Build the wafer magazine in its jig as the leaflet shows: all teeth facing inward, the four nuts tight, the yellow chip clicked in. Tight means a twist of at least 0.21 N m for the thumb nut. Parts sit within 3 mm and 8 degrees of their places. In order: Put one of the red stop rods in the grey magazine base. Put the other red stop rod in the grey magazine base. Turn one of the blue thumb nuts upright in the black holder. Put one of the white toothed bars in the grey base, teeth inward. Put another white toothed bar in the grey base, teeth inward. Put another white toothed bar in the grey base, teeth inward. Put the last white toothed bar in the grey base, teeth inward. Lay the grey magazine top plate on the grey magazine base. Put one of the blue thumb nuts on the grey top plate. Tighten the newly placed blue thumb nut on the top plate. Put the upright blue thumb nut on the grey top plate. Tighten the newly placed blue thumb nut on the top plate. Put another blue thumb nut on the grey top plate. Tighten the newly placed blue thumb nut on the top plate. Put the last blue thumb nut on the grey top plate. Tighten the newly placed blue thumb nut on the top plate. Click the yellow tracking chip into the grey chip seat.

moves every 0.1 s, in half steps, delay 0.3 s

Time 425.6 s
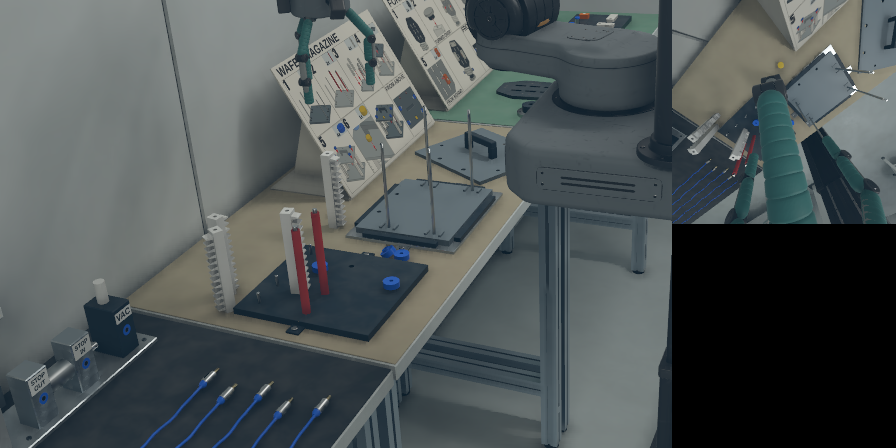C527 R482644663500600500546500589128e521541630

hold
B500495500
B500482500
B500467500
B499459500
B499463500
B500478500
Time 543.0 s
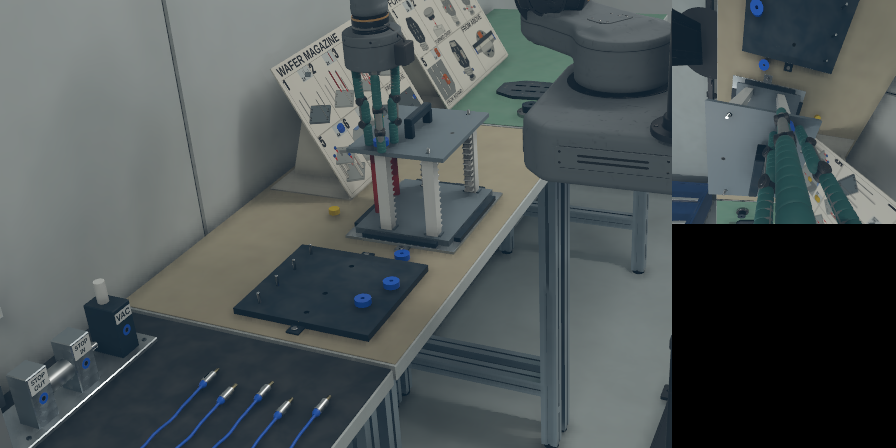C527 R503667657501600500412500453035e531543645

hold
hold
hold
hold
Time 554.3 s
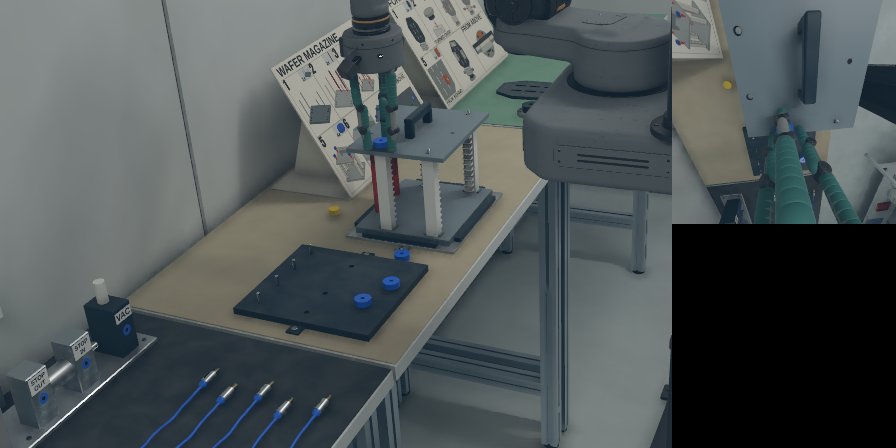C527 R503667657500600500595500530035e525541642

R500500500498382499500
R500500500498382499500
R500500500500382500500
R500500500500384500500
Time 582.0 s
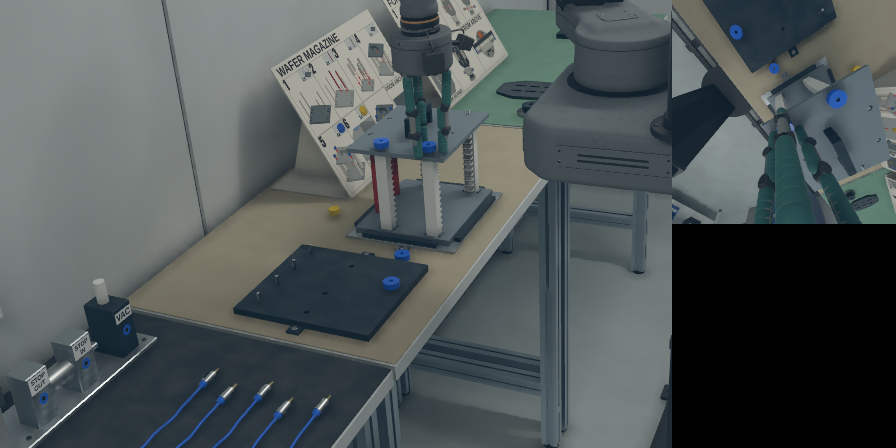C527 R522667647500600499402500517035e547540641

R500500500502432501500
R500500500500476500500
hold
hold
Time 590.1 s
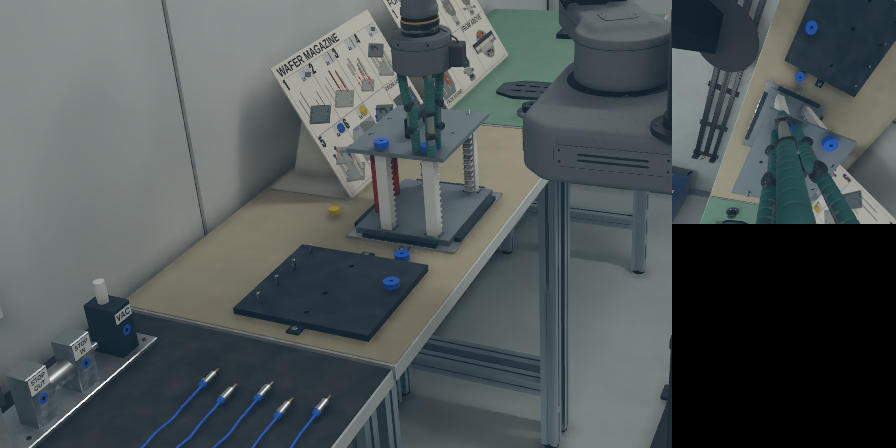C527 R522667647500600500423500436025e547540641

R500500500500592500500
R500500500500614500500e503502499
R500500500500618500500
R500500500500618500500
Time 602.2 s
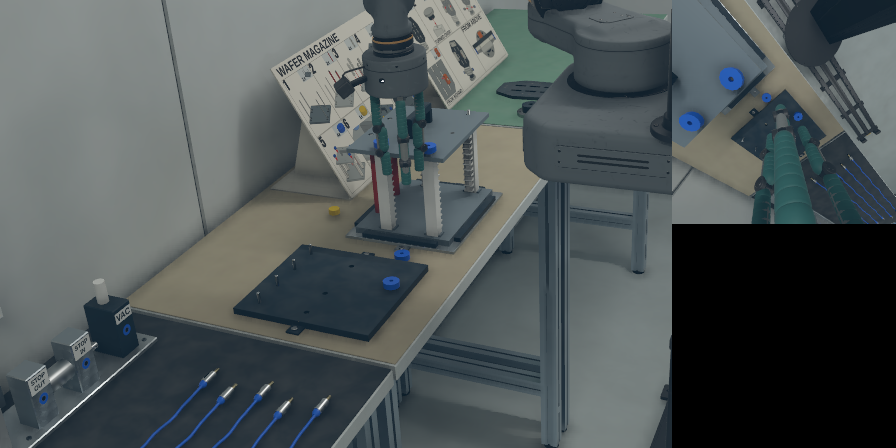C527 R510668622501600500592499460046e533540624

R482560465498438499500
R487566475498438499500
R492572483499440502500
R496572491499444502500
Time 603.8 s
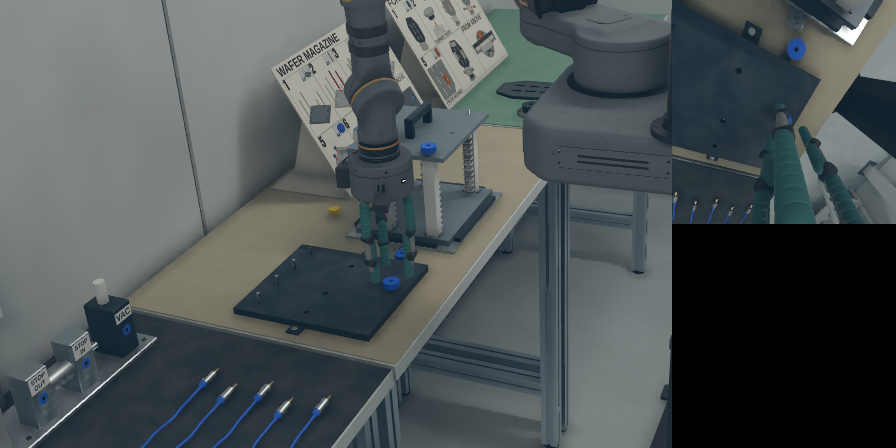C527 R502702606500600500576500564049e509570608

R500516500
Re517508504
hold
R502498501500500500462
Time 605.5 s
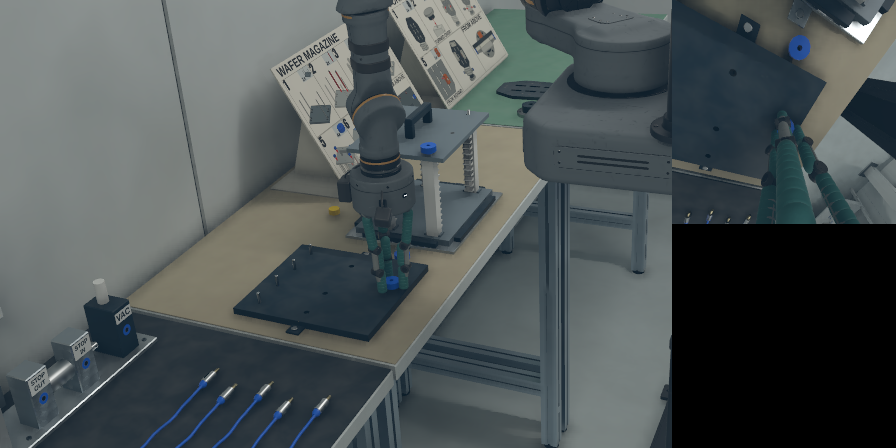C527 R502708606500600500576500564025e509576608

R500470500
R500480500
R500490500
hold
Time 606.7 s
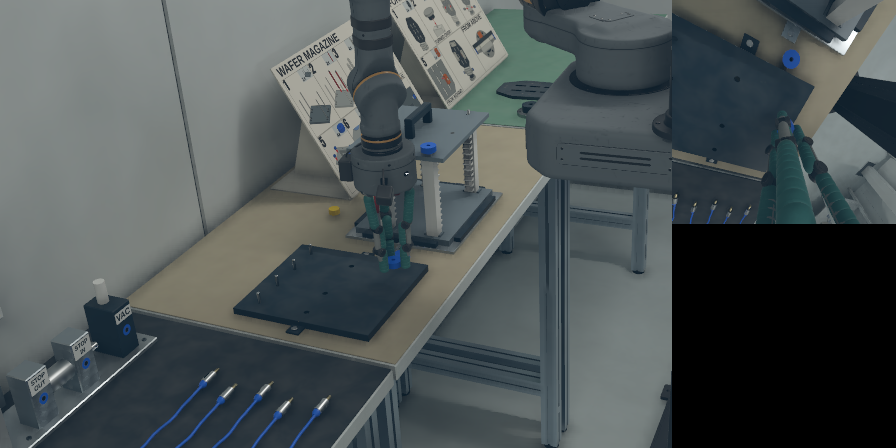C527 R504700611501600501576499565025e512568612

hold
hold
hold
hold
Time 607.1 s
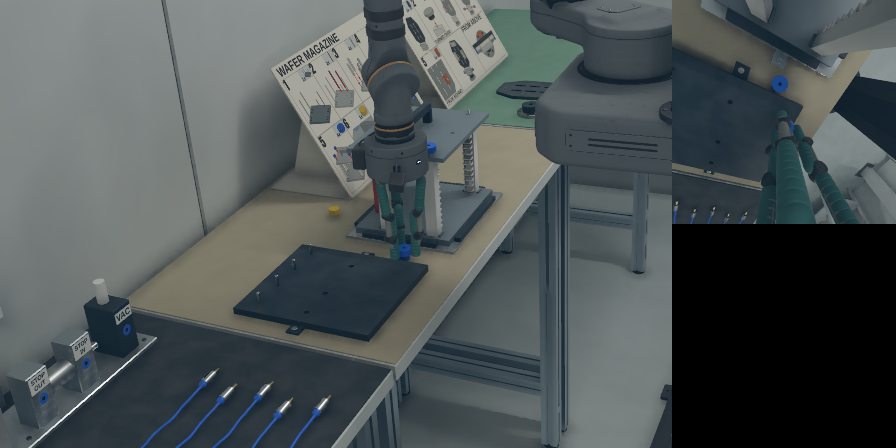C527 R508700618500600500577500564025e515568620

hold
hold
hold
hold
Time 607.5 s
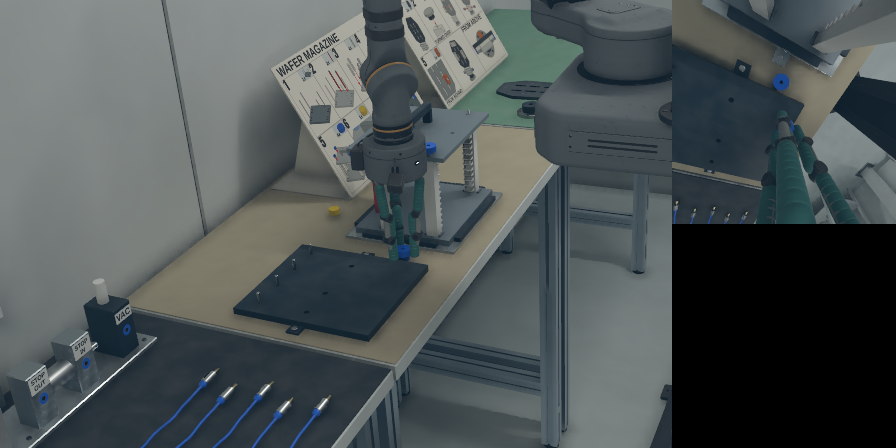C527 R508700618500600500577500564025e515568620

R501488503
R500470500
R499446497
R501422498e545432512
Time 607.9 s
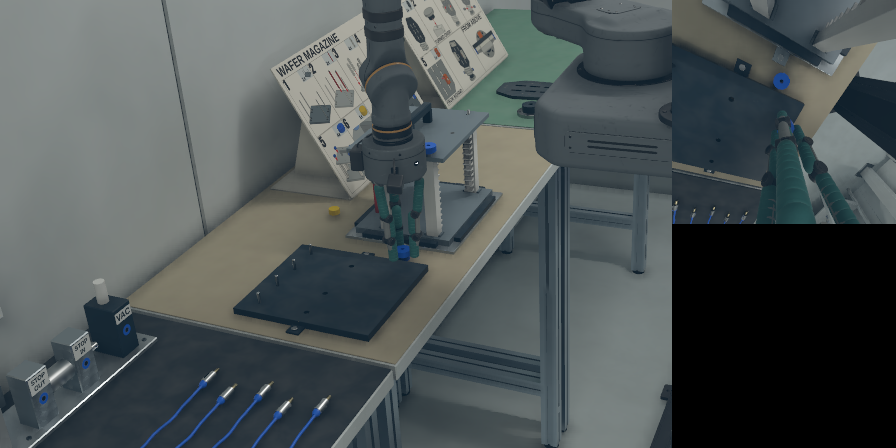C527 R508700617500600500577500564025e516568620

R502406501501496498500e559426516
R502400504501486498500e566422519
R505404510501460498500e566428523
R509412520501436498500e567438529
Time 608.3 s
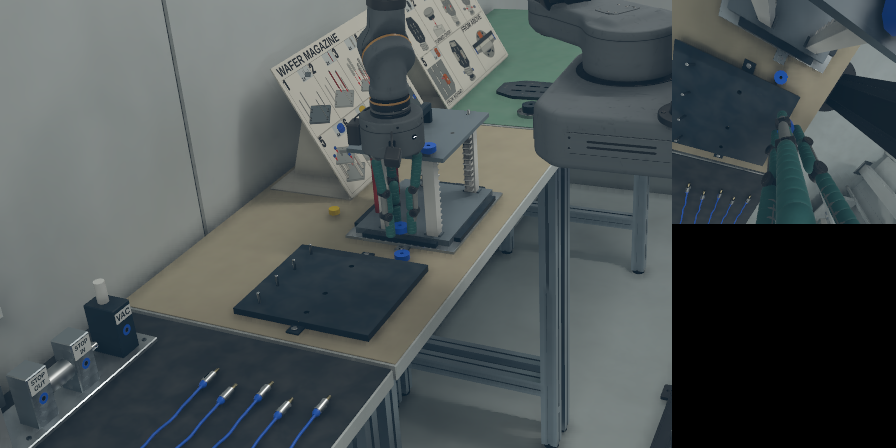C527 R507686617500600500576500565025e521557621

R516422534499424497500e558448535
R527436548499420497500e558460539
R531450560501420498500e561470541
R536462570501420498500e560478543
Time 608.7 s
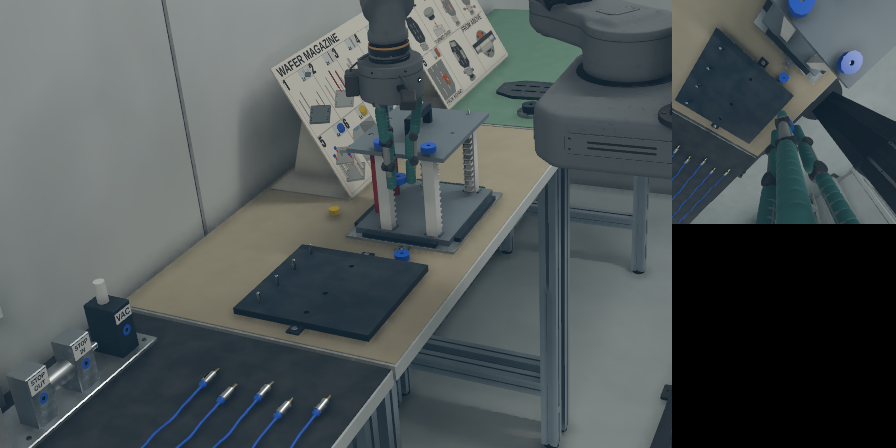C527 R509666620499600500550500587025e536542626

R539472580501422498500
R542480586501422498500
R545488590501424498500
R547494594503426499500
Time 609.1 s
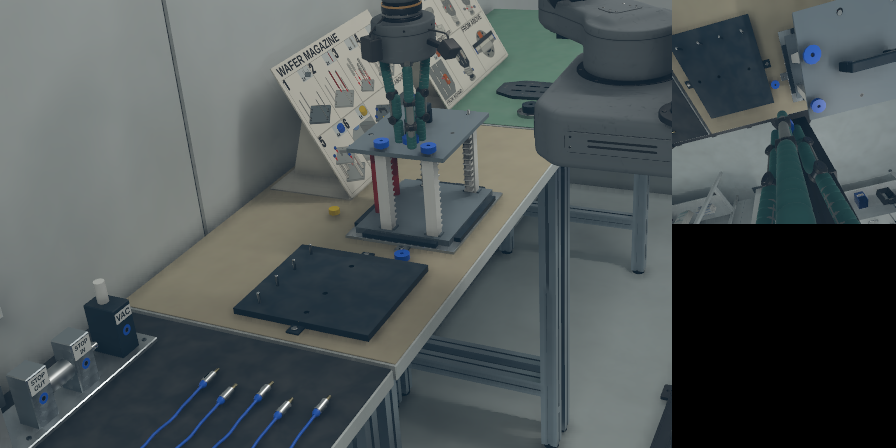C527 R516655633500600499491501600025e549534635

R549500595503426499500
R549502595503426499500
R547504594501428498500
R547508594501426498500
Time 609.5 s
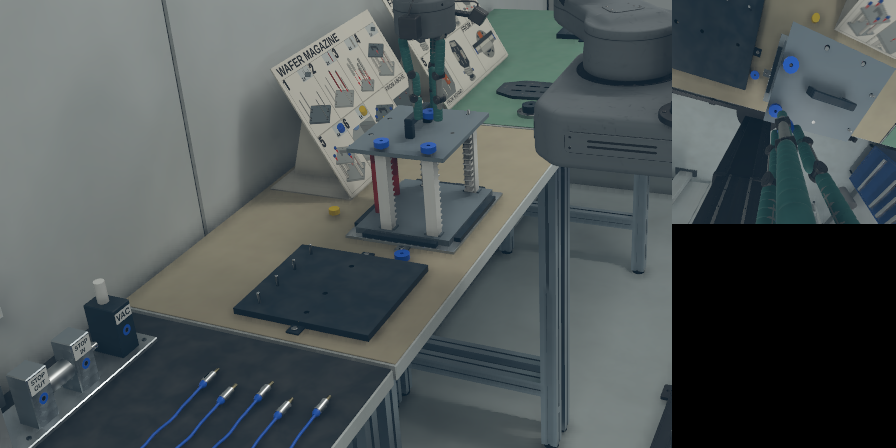C527 R526653653500600499439500580025e560533645

R545512593502422501500
R544518587502422501500
R538526574503426499500
R528534556503436499500
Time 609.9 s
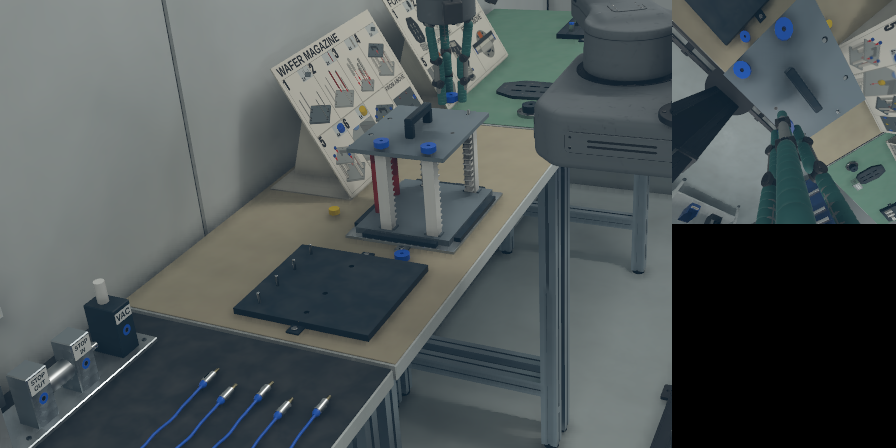C527 R536654673500600499407501536025e567534655

R515534533503456499500
R504528512502476501500
R499514502502490501500
hold
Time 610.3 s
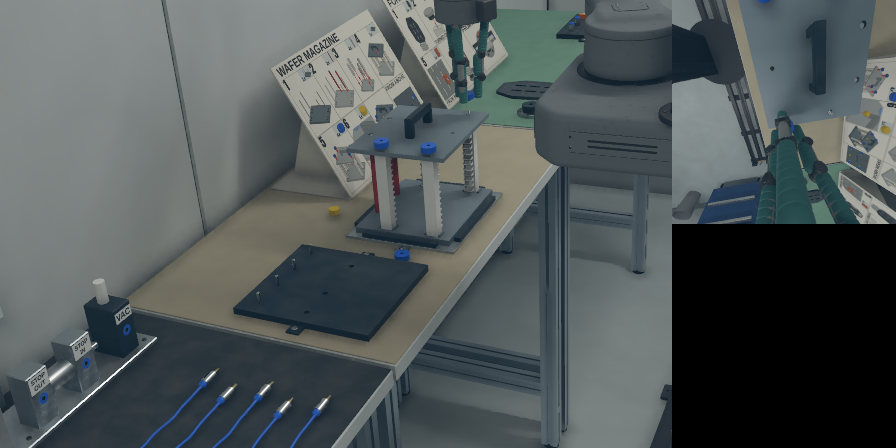C527 R544661688500600499401500486025e570538665

hold
hold
hold
R500502500
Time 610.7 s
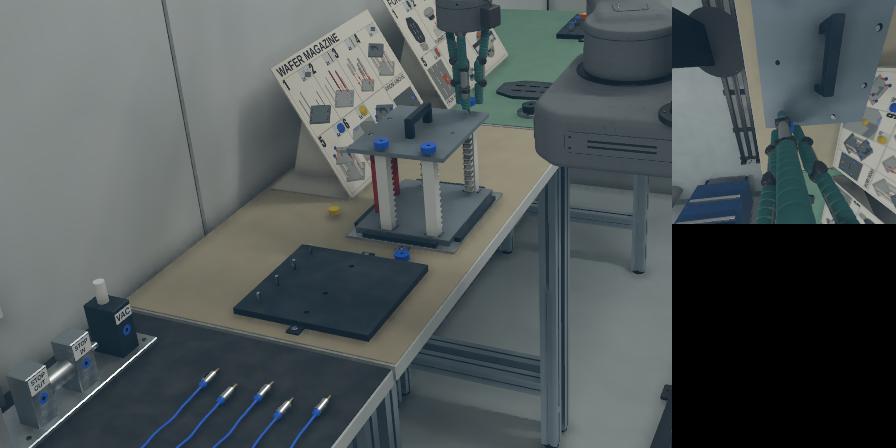C527 R544663689500600500402500479025e569540668

R501504498
R501508498
R500510500
R500510500
R500510500
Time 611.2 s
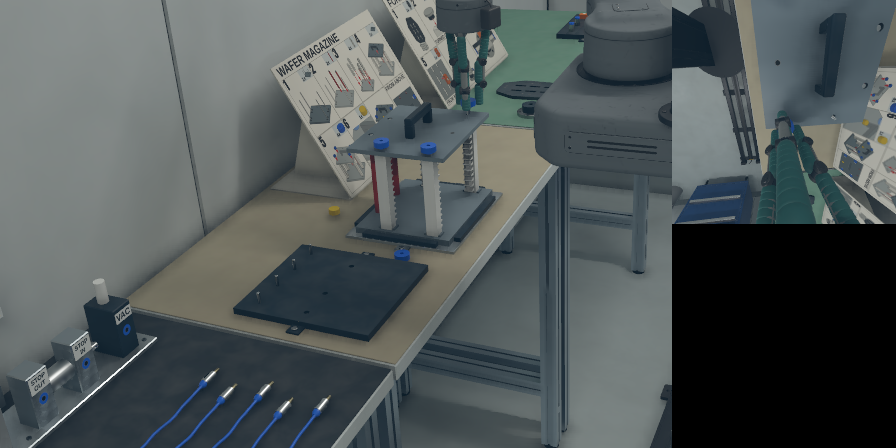C527 R544664688500600500402500479025e569541668

R500508500
hold
hold
R500502500500550500500
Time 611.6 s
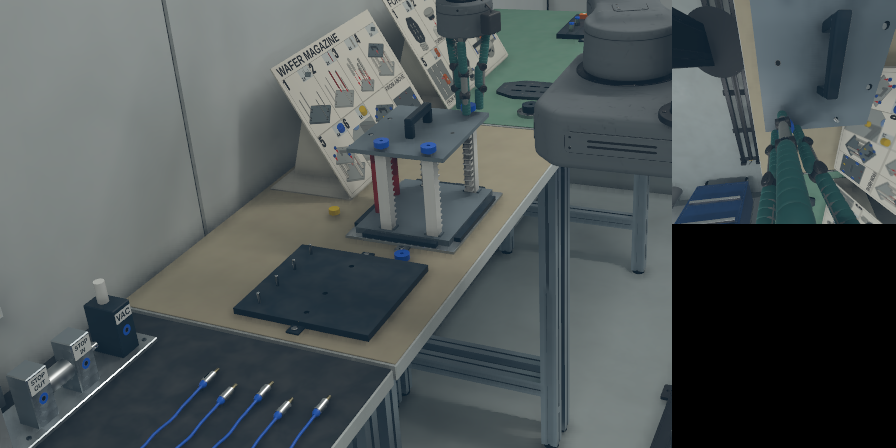C527 R544666688500600500402500479025e568542669

R500502500500600500500
R500502500500618500500
R500502500500620500500
R500502500500620500500e500502500
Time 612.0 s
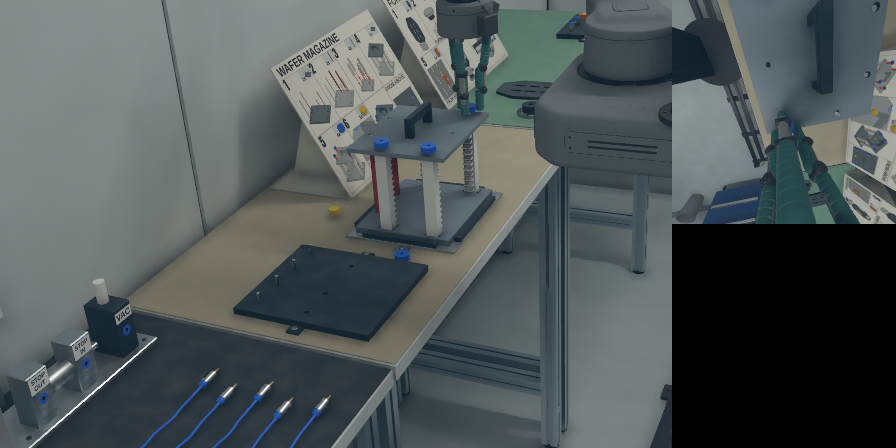C527 R544666688500600500400500504025e567542669

R499500502500620500500
R499502502500618500500
R499502502500618500500
R501502503500618500500
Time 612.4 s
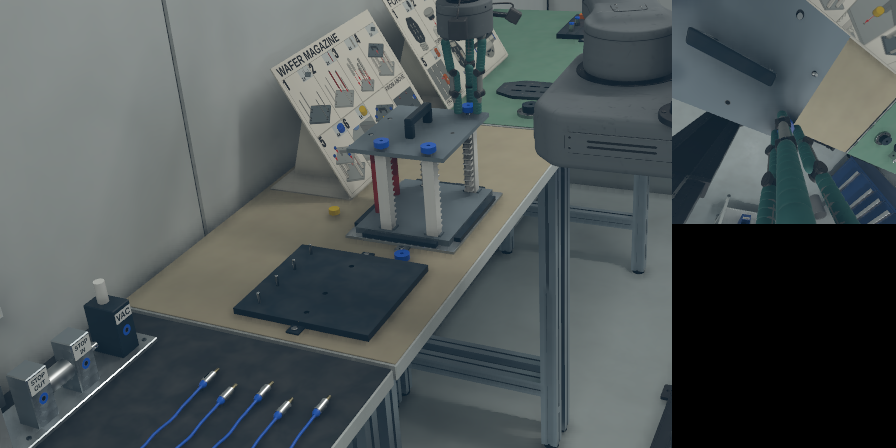C527 R544666688500600500440500580025e567541669

R501502503500620500500
R501502503500618500500
R502502501500616500500
R502502501500618500500
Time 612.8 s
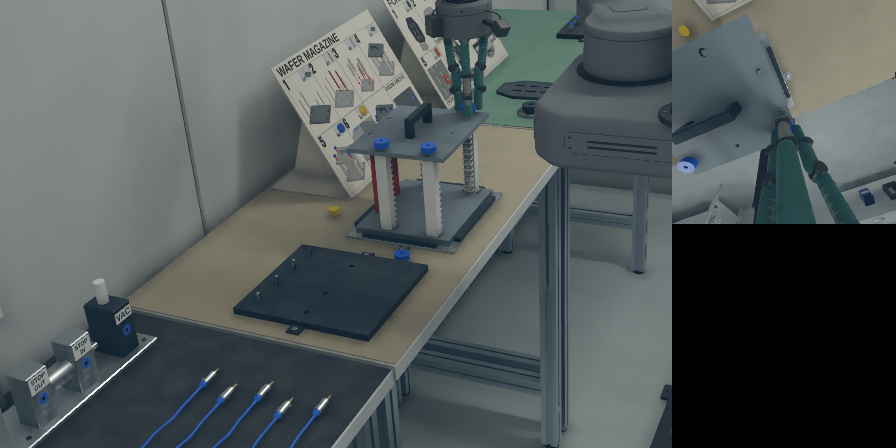C527 R544666688500600500526500597025e565541669

R502502501500620500500
R502502501500618500500
R502502501500618500500
R502502501500618500500e499500502
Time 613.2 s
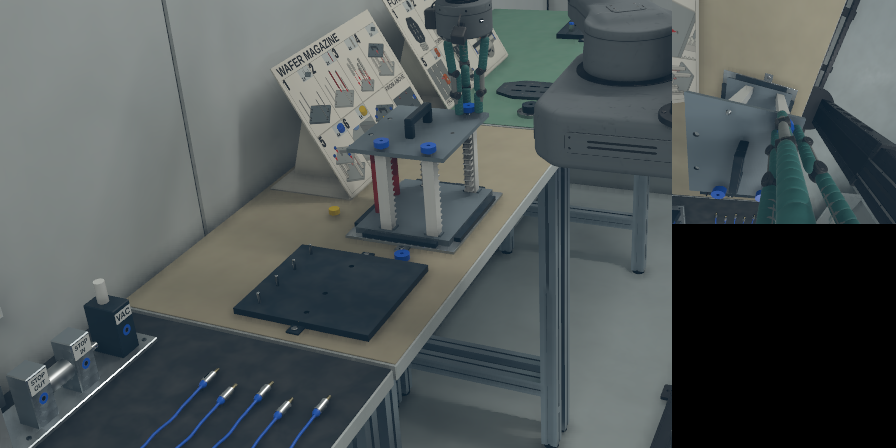C527 R544666688500600500591500541025e564540670

R502502501500620500500
R503502499500620500500
R503502499500618500500
R503502499500618500500
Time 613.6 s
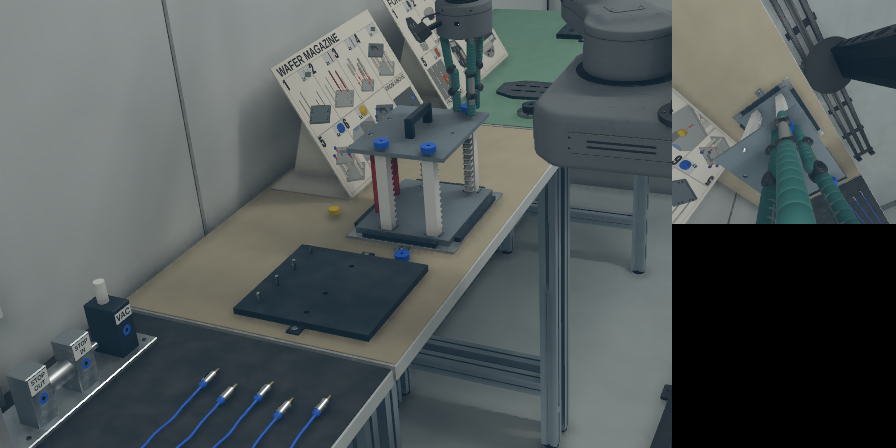C527 R544666688500600500589500455025e563540670

R503502499500618500500
R503502499500618500500
R503502499500610500510
R501502498500568500500
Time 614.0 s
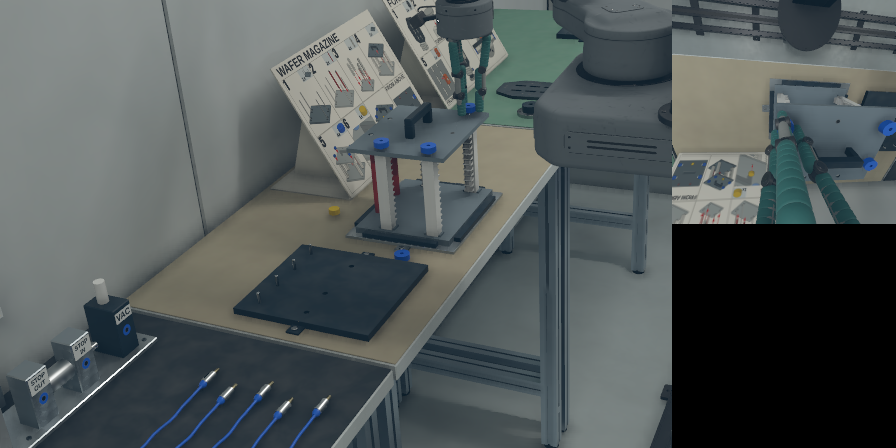C527 R544666689500600500520500402025e561539670

R501502498500524500500
hold
R500498500500490500500
R500498500500450500500
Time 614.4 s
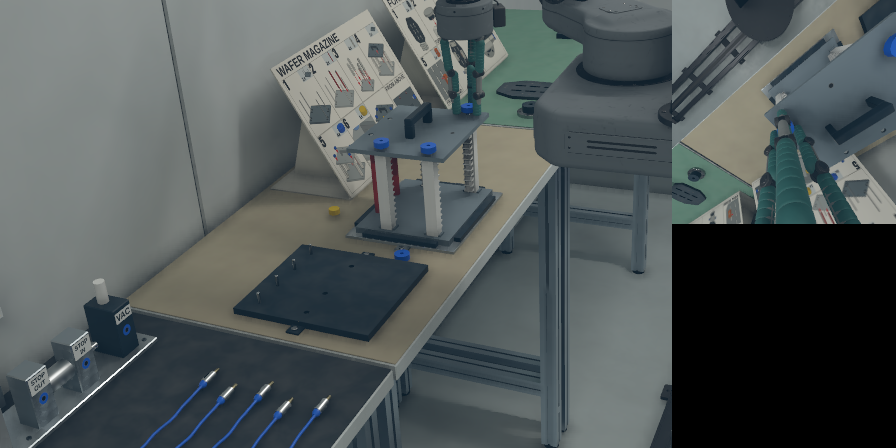C527 R544667688500600500458500409033e559539670

R499500502500406500500
R500500500500386500500
R500500500500382500500e514504500
R500500500500382500500
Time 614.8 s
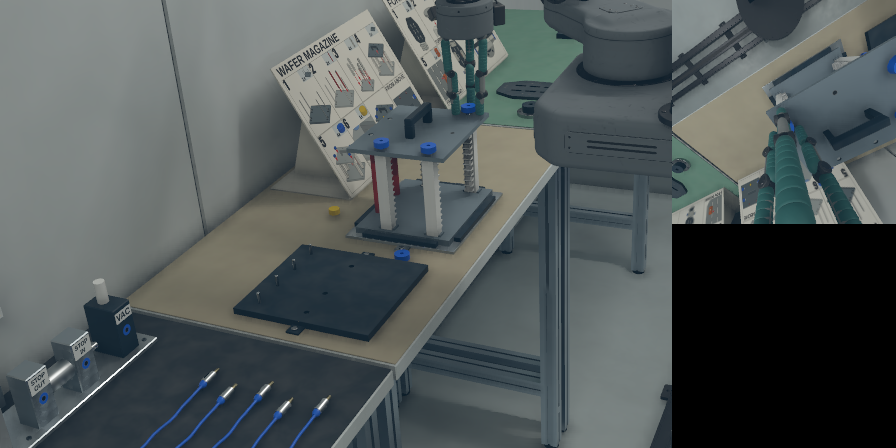C527 R544667688500600500482500402035e559539670

R500500500500384500500
R500500500500382500500
R500500500500382500500
R500500500498382499500
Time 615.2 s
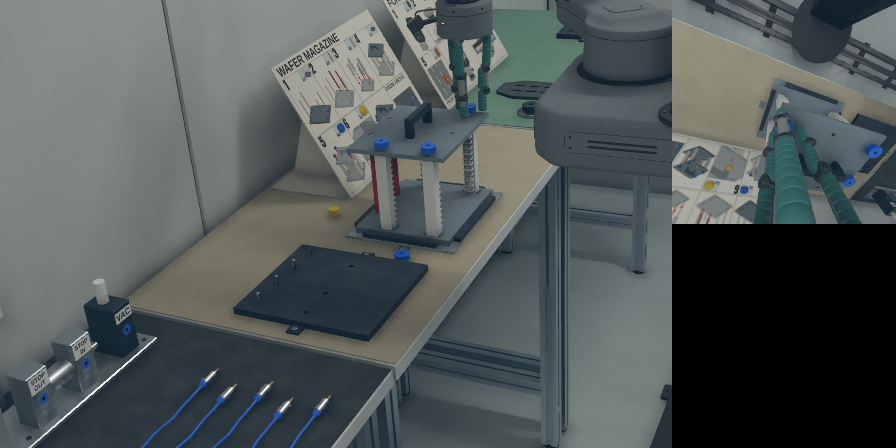C527 R544667688500600500565500424035e561539670

R502500501498382499500
R500500500499382502500
R499500502499382502500
R499500502500382500500
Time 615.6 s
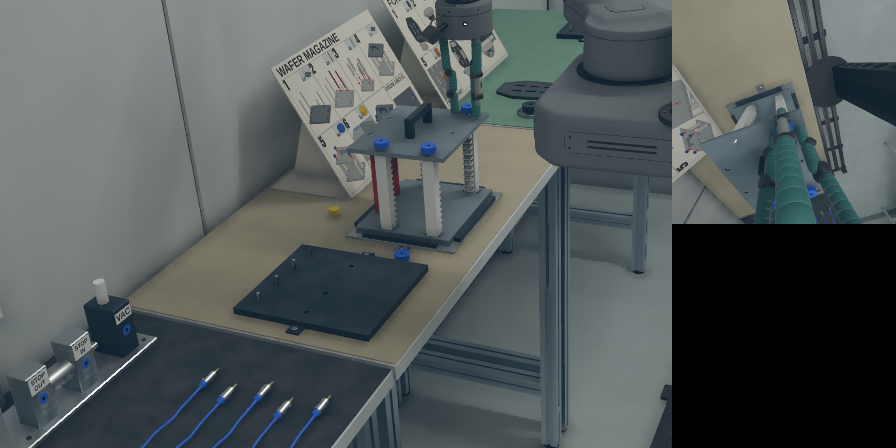C527 R544666688501600500600499503035e563540670

R500500500500382500500
R500500500500384500500
R500500500500382500500
R500500500498382499500
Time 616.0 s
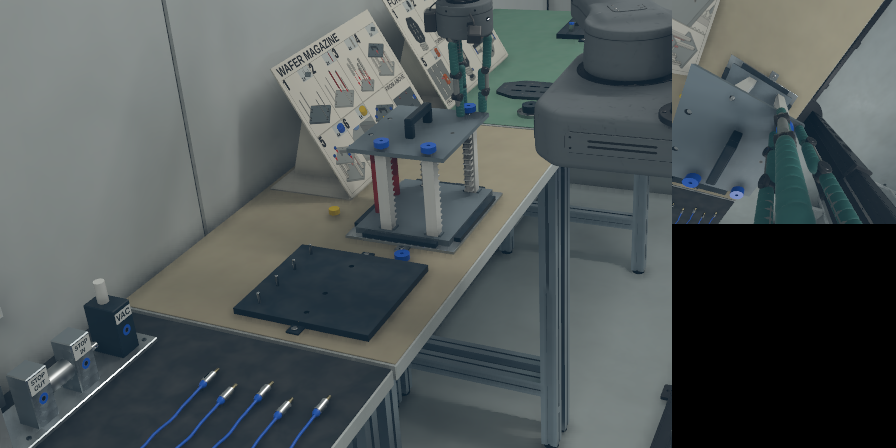C527 R544667689500600500560500580035e564541670

R500500500498382499500
R500502500500382500500
R500500500500382500500
R500500500500382500500e511506498
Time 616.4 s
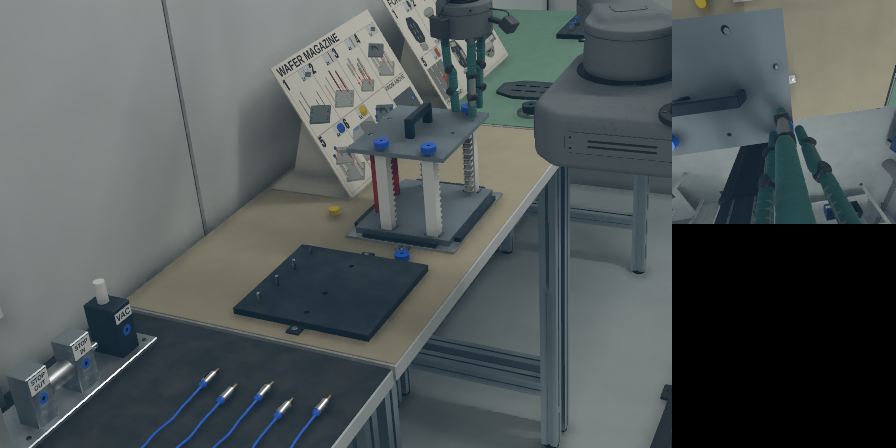C527 R544666689500600499476501597035e565541670

R500500500500382500500
R500500500500382500500
R500500500500390500500
R500500500500432500500
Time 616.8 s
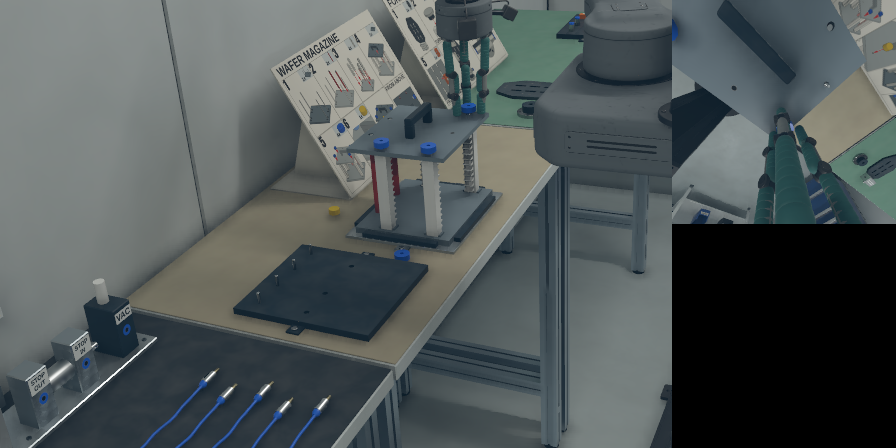C527 R544667689500600500409501542035e567542669

R500500500500476500500
hold
hold
R500500500500500500483
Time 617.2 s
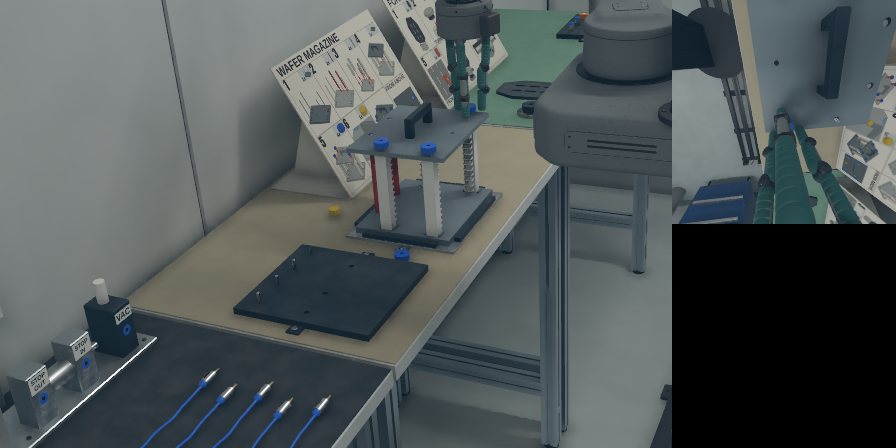C527 R544667688501600500402500479035e568542669

hold
hold
R500500500
hold
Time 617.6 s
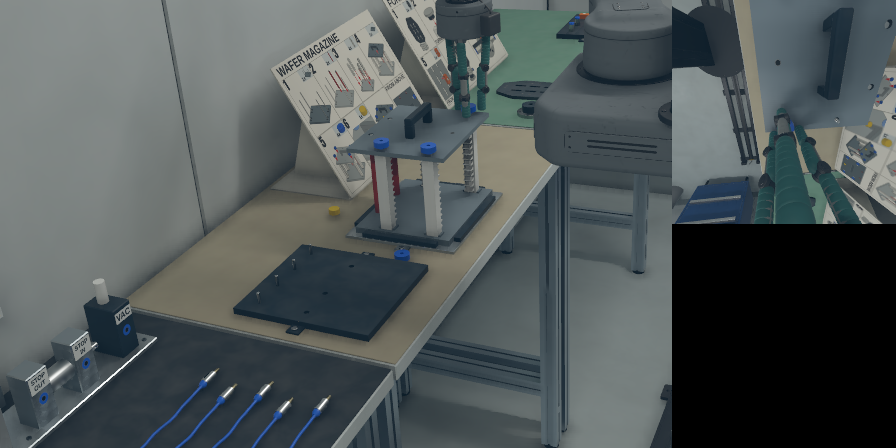C527 R544667688501600500402500479031e568542669

hold
hold
R500500500500500500490
R500500500500508500500
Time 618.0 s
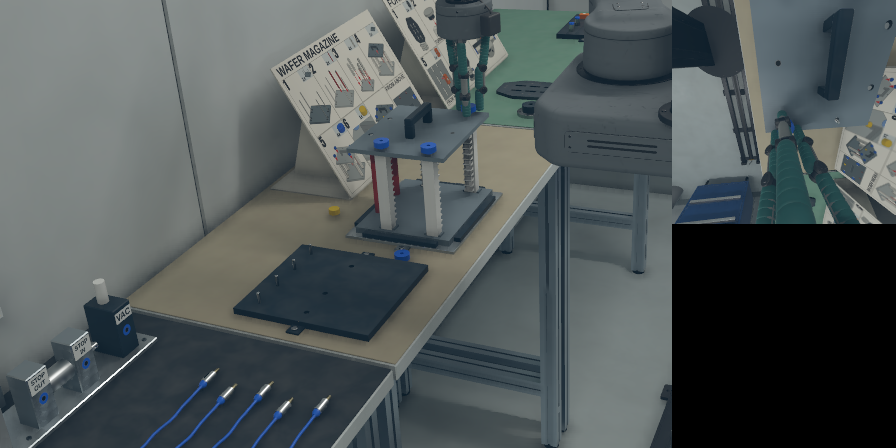C527 R544667688501600500402500479025e567542669

R500500500500550500500
R500500500500594500500
R500500500500614500500
R500500500500618500500
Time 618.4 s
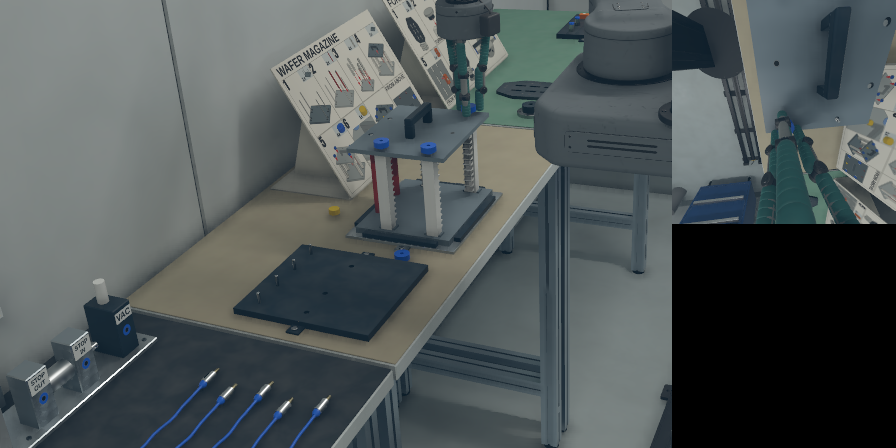C527 R544667688501600500401500486025e567542669

R499500502500620500500
R502500501502618501500
R502500501502618501500
R502500501500618500500
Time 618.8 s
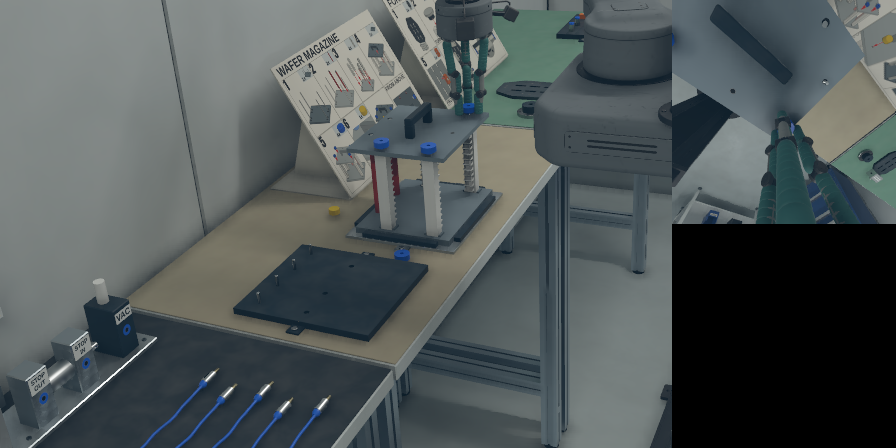C527 R544667688501600499424501565025e566542669

R502500501500618500500e500500500
R502500501500618500500
R502500501500618500500
R502500501500618500500
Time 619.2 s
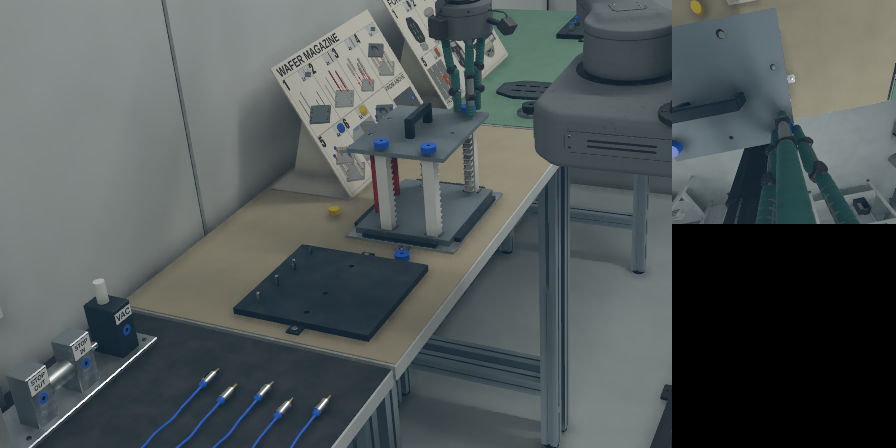C527 R544667688500600500503500600025e565541670

R502500501500618500500
R502500501500620500500
R502500501500620500500
R503500499500618500500
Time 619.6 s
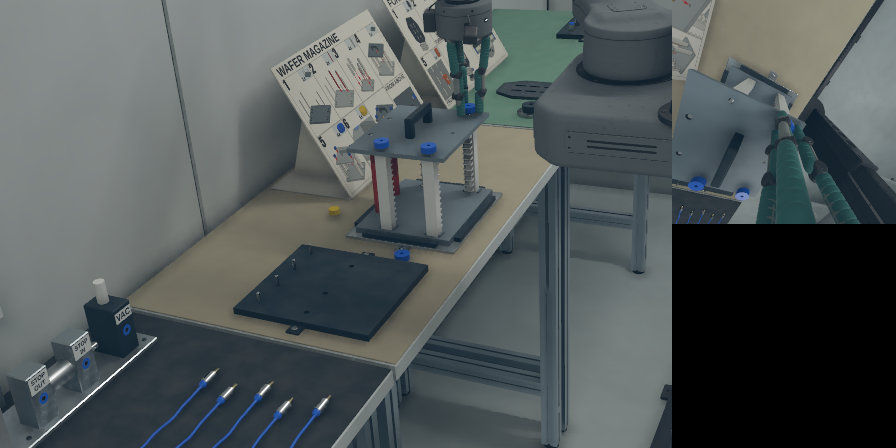C527 R544667688500600500580500560025e564541670

R503500499500618500500
R503500499500618500500
R503500499500618500500
R503500499500618500500e498500499
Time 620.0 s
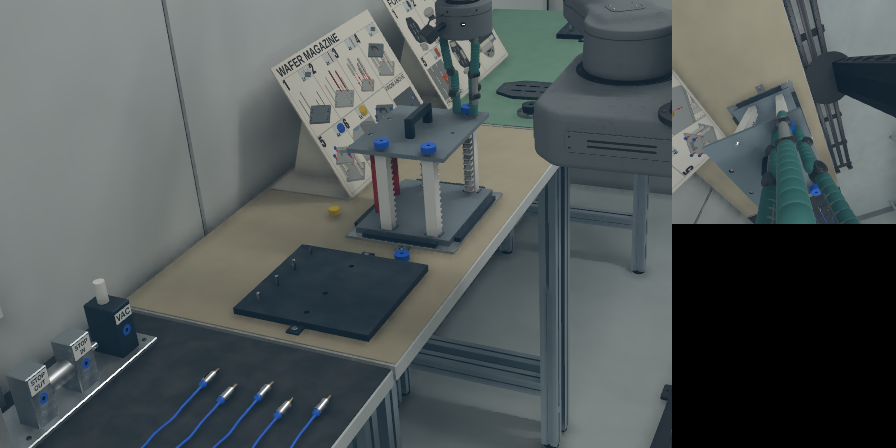C527 R544667688500600499597500475025e563540670

R501500498500618500500
R501500498500618500500
R501500498500620500500
R501500498500610500510
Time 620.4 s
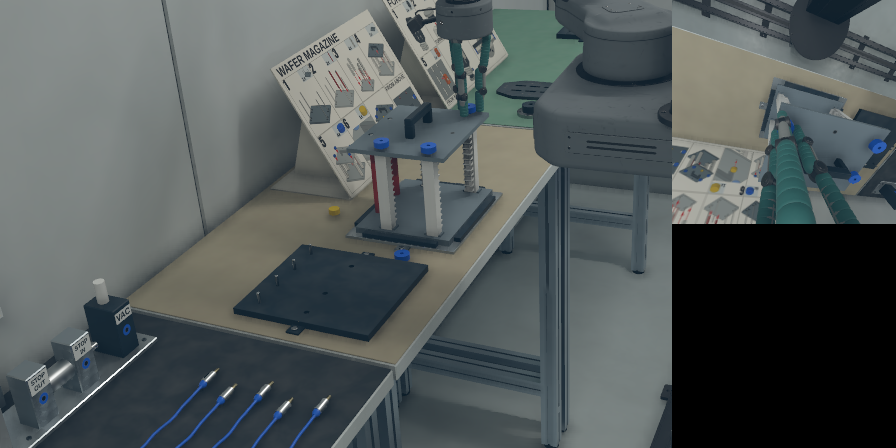C527 R544667689500600499542499409025e561540670

R501500498500568500500
R500500500500524500500
hold
R500500500500492500500
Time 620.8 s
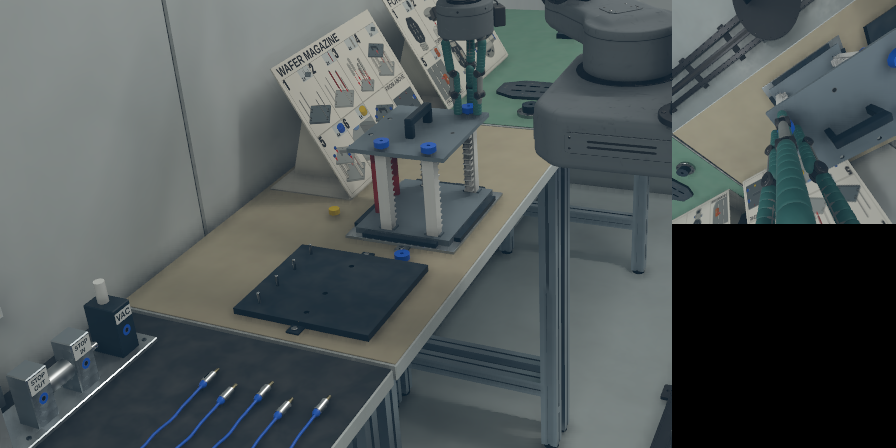C527 R544667688500600500462499408028e560539670

R500500500501450498500
R500500500501406498500
R500500500500386500500
R500500500499382502500
